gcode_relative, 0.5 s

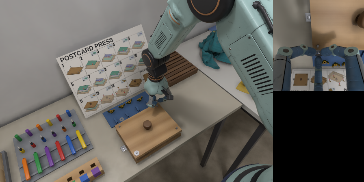R 488 75 862, 0 0 -100, 40 92 0, 14, tips 0 -15 132, 12 7 132, -14 8 132. Base. Camera 0 334 1559, 63 -22 -75, -42 -90 -8

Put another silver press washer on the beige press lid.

G91 G1 X-3.2 Y-2.1 Z-9.5 A0.0 B0.0 C0.0 S0.0
